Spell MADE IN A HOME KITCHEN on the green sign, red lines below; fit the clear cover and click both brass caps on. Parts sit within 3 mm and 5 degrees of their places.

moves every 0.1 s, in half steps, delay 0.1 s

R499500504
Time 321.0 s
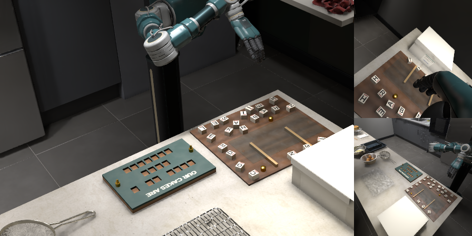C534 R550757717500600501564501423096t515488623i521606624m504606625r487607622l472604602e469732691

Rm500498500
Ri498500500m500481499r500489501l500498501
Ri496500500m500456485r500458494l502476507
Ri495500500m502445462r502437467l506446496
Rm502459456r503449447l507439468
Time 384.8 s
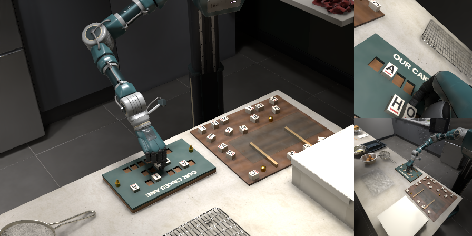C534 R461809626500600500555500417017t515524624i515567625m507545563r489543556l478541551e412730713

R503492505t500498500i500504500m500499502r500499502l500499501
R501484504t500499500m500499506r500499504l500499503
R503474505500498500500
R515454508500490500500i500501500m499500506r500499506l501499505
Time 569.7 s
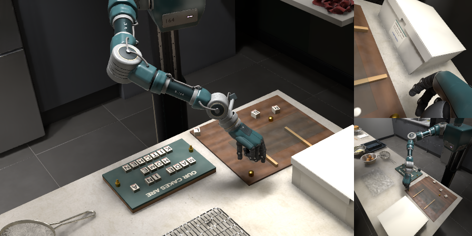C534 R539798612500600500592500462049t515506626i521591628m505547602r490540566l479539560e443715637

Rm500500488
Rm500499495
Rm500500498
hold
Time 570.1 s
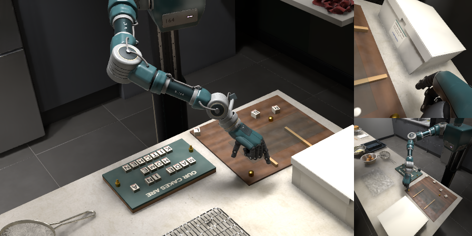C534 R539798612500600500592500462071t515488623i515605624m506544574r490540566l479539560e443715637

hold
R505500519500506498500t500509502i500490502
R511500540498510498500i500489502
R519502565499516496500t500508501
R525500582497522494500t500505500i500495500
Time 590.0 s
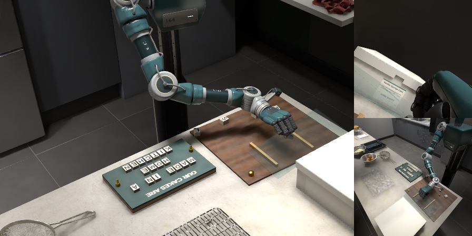C534 R578800638544572445533431436000t518531611i521531584m505530584r490540566l479539560e468761675

R466478499
R442486498498500502500e443502474
R418494495
R404496493498500502500
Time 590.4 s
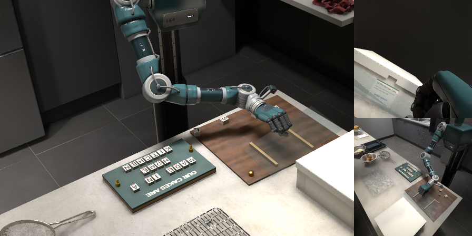C534 R570796637543572445533431436000t518530611i521531584m505530584r490540566l479539560e457762670

R398498494498500502500
R398498496e403496483
R400498494496500501500e405488483
R400500494e407486487
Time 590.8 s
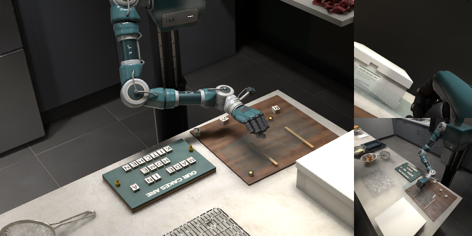C534 R551796636542572444534431437000t518531611i521531584m505530584r490540566l479539560e441762668

R400500494498500502500e406484495
R400500494498502502500e407480499
R400500494e409474501
R400502496498500502500e408470505
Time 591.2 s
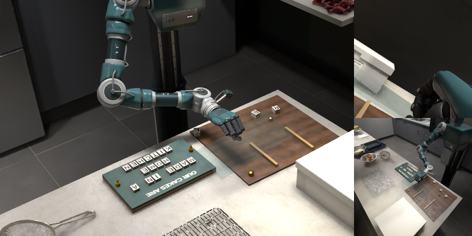C534 R528796634541571443535430438000t518530611i521531584m505530584r490540566l479539560e417758667

R400500494496500501500e410466508
R400498494e414462510
R400498494498502502500e415458514
R400500494498500502500e419454517
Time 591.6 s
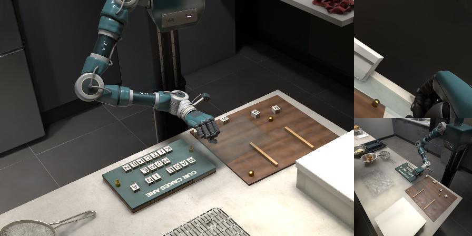C534 R507796632541570441535429439000t518530611i521531584m505530584r490540566l479539560e399750669

R402500494498500502500e423450520
R400500494498500502500e426448522
R400500494498502502500e430446525
R400500496496502501500e436446527
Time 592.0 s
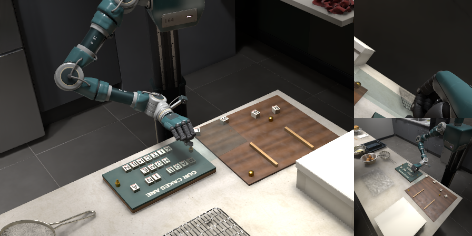C534 R486796631540570441536429440000t518530611i521531584m505530584r490540566l479539560e384740673

R402500494e442444528
R404502495498500502500e448444527
R414504494498500502500
R428508496
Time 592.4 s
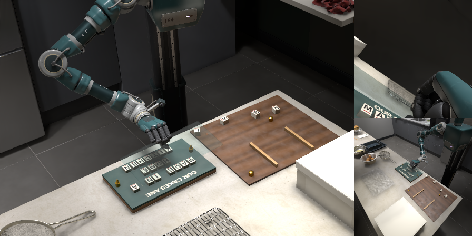C534 R466797629539569439536428441000t518530611i521531584m505530584r490540566l479539560e373729679

R450512499498500502500
R470512500
R488508502
hold
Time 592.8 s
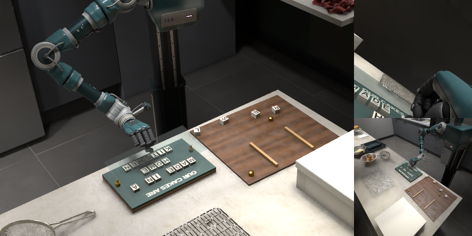C534 R456799629538569438537427442000t518530611i521531584m505530584r490540566l479539560e370726681

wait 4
R502496502
hold
hold
R502498502
hold
hold
R502502500502502502500
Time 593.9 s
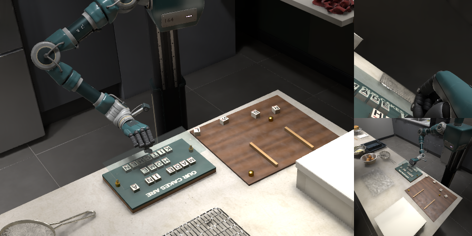C534 R456799629538569438537428442000t518530611i521531584m505530584r490540566l479539560e370726681

R502506500504502503500
R502508498505502505500
R502510498505502505500
R502508498505500505500
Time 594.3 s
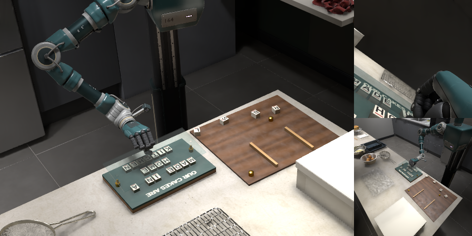C534 R456801628536572440538430439000t518530611i521531584m505530584r490540566l479539560e371727680

R502508500507500505500
R500506502505500505500
R502504502506500503500
R502502502
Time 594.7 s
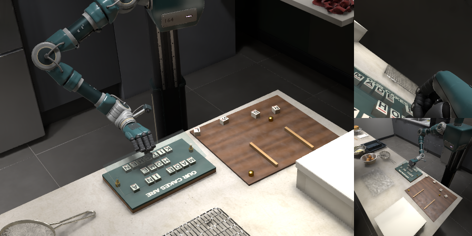C534 R456803628533576444540435436000t518530611i521531584m505530584r490540566l479539560e371726680

hold
hold
Ri498500495m500499493
hold
hold
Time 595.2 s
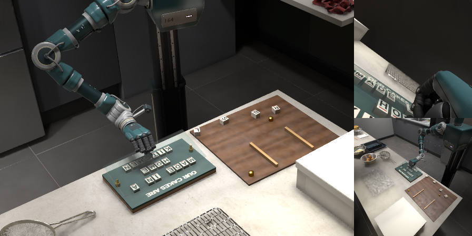C534 R456803627533576444540435435000t518532610i520532582m505530581r490540566l479539560e371726680

Rt500505497
Ri499500499
Rm500500498
Rt500504497i499501498
Rm500500498
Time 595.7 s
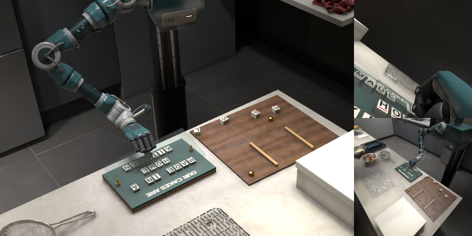C534 R456803627533576444540435436000t517533609i518532579m505530577r490540566l479539560e371726680

Rm500499497
Rm500499496
hold
Rt500503498m500500497
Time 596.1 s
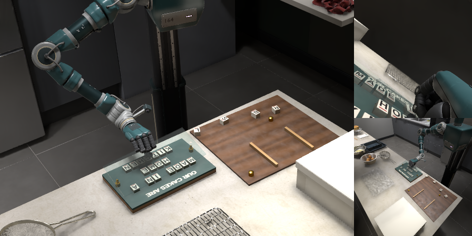C534 R456803628533576444540435436000t517533609i518533577m505531574r490540566l479539560e371726680

Ri502501497m500503497
hold
Ri502501497m501502499
Ri501502497
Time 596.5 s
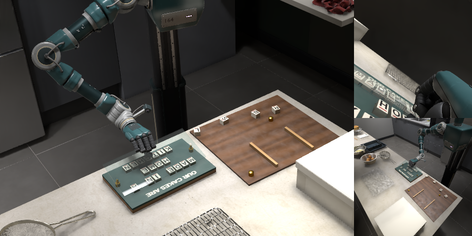C534 R456803628533576444540435436000t517533608i520534574m506534571r490540566l479539560e371726680

Ri500502497m500501500
Ri500502497m500501499
Ri500502497m500501499
hold
hold
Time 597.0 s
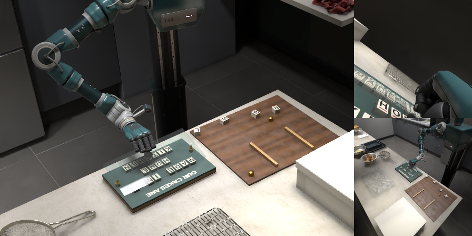C534 R456803627533576444540435436000t517533608i520537569m506535570r490540566l479539560e371726680

hold
R502500502505500505500
R501504504511500508500
R499504504515500510500i500502497
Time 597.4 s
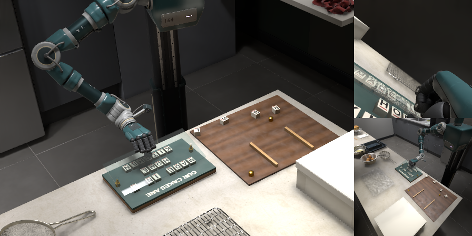C534 R456804628531579447542438433000t517534608i520537569m506535570r490540566l479539560e371726680

R499506506515500510500m500501499
R499508506518500513500i500502497
R499510508522500515500i500503497
R499506508520500513500
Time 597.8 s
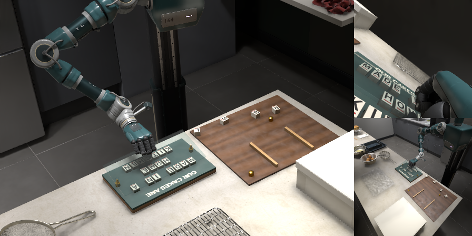C534 R455806629524587458546451426000t517535607i520540565m506536569r490540566l479539560e370723679

R499506508519500511500m500501500
R499504508513500508500
R499502508509500507500m500501500
hold
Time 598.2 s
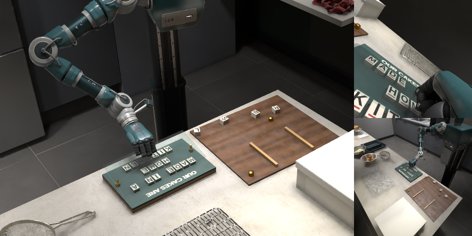C534 R454808630519592466549462422000t517535607i520542564m506538569r490540566l479539560e370721678

hold
Rm500500499
hold
hold
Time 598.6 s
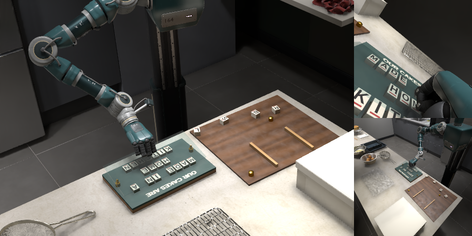C534 R454808630518593467549463421000t517535607i520542564m506538568r490540566l479539560e370721678

Ri501500500
hold
R500496502498500498500
R499494504495500495500
R499492504493500495500
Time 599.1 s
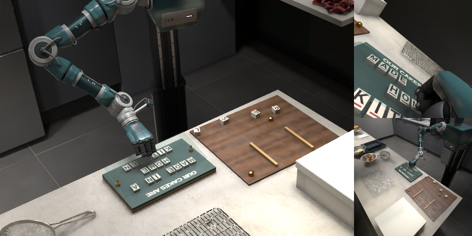C534 R454808630519592466549461422000t518535607i521542564m506538568r490540566l479539560e369721679

R499490506491500495500
R499492506
R499494506496500497500
R499496504498500500500
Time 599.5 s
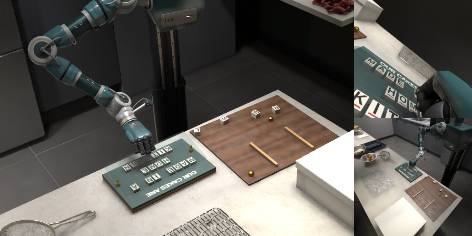C534 R454806631522590462548456424000t517535607i521542564m506538568r490540566l479539560e369721680

hold
R501498504
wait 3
R502500502
R501504504
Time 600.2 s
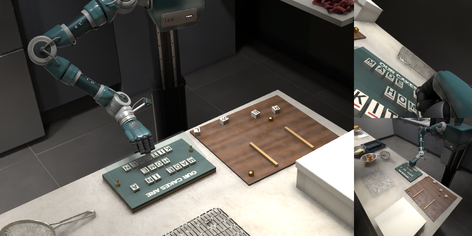C534 R454806631522590461548456424000t517535607i521542564m506538568r490540566l479539560e369721680

R501504504502500500500
R499504504504500503500
R499504504505500505500
R499504506507500505500
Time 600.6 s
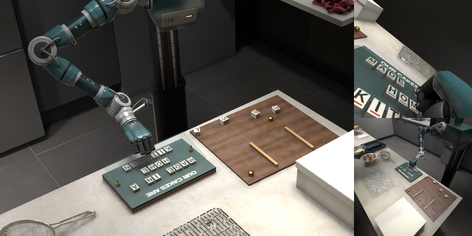C534 R453807631521591463548458423000t517535607i521542564m506538568r490540566l479539560e369721680

R499502506509500507500
R499502504511500508500
hold
hold
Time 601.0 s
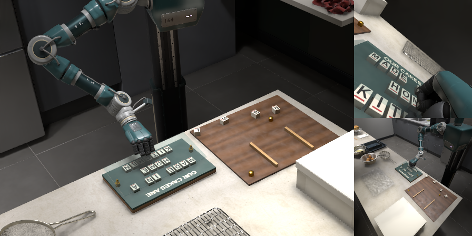C534 R453808632517594469550465421000t517535607i521542564m506538568r490540566l479539560e369720679

hold
R499498506
R499496508
R497496508
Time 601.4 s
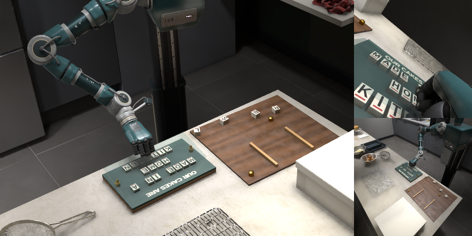C534 R453808633517594470550465421000t517535607i521542564m506538568r490540566l479539560e369720679

R497498508502500500500
R497500510
R499500510502500502500
hold
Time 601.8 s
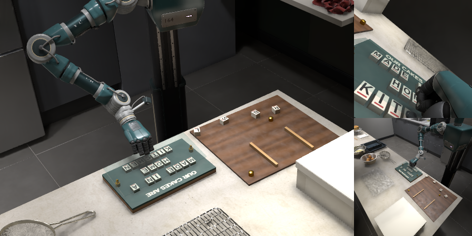C534 R452808634516594471550466420000t517535607i521542564m506538568r490540566l479539560e368719680

hold
hold
R502494502496500497500e498494498
R500490502493500495500
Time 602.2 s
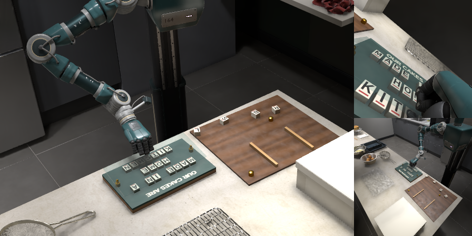C534 R452808634516594470550466420000t517535607i521542564m506538568r490540566l479539560e368719680

R499488504489500492500
R499490506489500492500
R499494508491500495500
R499496506
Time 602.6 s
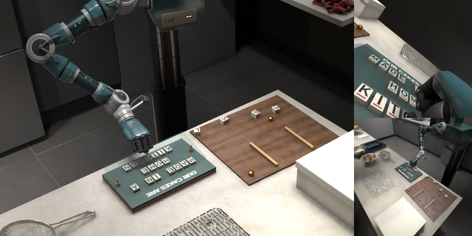C534 R452806634521591464548459423000t517535607i521542564m506538568r490540566l479539560e368719681

R499498506
R499498506
R501502506504500503500
R501506504507500505500
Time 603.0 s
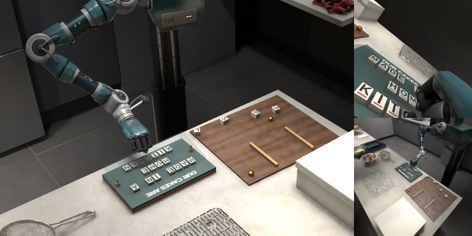C534 R451807635520591464548458423000t517535607i521542564m506538568r490540566l479539560e367719681

R502506502509500507500
R502506502511500508500
R502504502
hold
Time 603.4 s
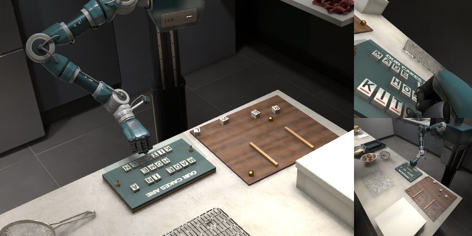C534 R451808635517594470550466420000t517535607i521542564m506538568r490540566l479539560e368719680

hold
hold
R499502506504500503500
R499504508507500505500
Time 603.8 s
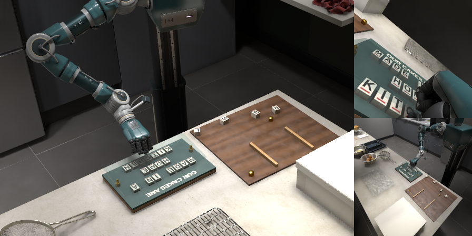C534 R451809635516594471550467420000t517535607i521542564m506538568r490540566l479539560e368719680

R497508510508500503500
R497510510
R495510509
R497508510
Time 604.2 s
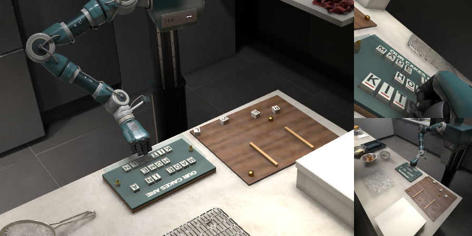C534 R450811637515595474550470419000t517535607i521542564m506538568r490540566l479539560e368719680

R494504511
R494502513
R494502513
R496502514
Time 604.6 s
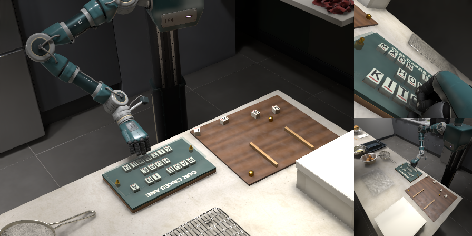C534 R448812639515595474550470419000t517536607i521542564m506538568r490540566l479539560e367719681

hold
R499498504
hold
hold
R499488506502500500500
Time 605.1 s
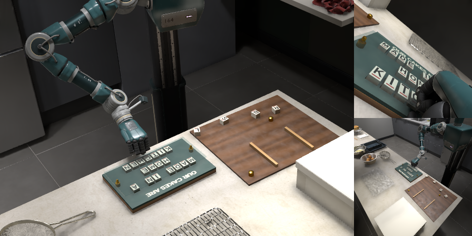C534 R448812640515595474550470419000t517536607i521542564m506538568r490540566l479539560e367718682

R497476510504498503500
R494464513506500503500
R494458515508500503500
R496462516506500503500
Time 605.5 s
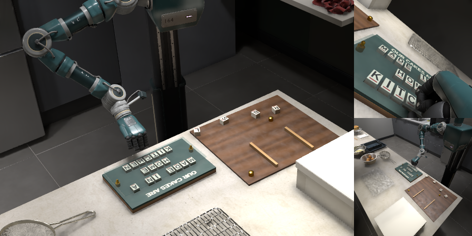C534 R447807641514596477551473418000t517536607i521542564m506538568r490540566l479539560e365715683

R496470512504498503500
hold
R500494502
hold
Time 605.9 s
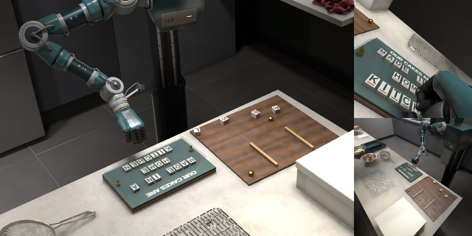C534 R446802643513597480552476418000t517536607i521542564m506538568r490540566l479539560e363710685

hold
Rt500499501i499498503
Rt499493508i499494525m500500512
Rt498475517i501513552m499514539
Rt498460516i503552557m500547554
Rt499464508i504570533m500560543
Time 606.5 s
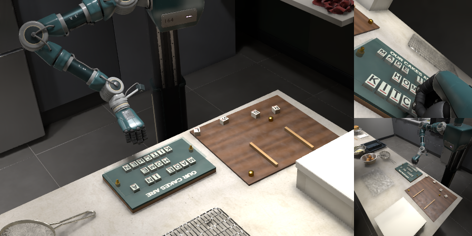C534 R446802643513597480552476418007t516521620i520542605m505542595r490540566l479539560e363710685

Rt500476500m501548518
Rt500489497m501527501
Rm501513499
hold
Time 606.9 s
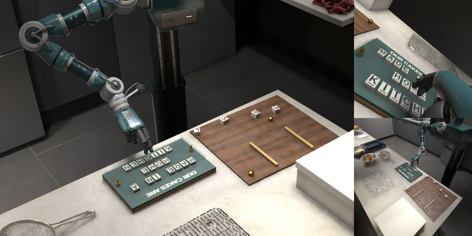C534 R446802643513597480552476418096t515489623i524605624m506601625r490540566l478539560e363710685

Rt500499500
Rm500501500
hold
Rt500506502i500497501m500499500
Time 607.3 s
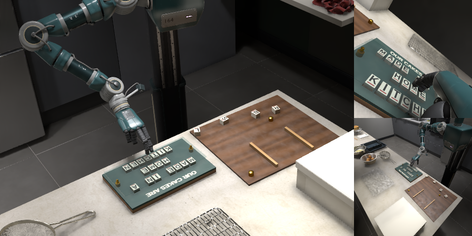C534 R446802643513597480552476418096t515487623i524606624m506606626r490540566l479539560e363710685

R502486502t500512502i500489502m500494500
R504470503t500512501i500484501m500489500
R525462510t500511500i500487500m500489500
R554468522502500502500t500509500i500490500m500489500
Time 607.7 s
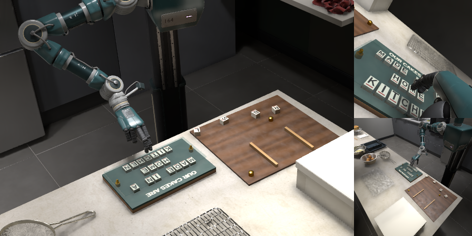C534 R446798643513597480552476418080t515499625i524592626m506598625r490540566l479539560e362708686

R584478534504500503500t500511500i500489500m500488500e530540458
R601490540505500505500t500513500i500488500m500488500
R609496541505500505500t500510500i500489500m500488500
R611500544505500505500t500510500i500489500m500488500
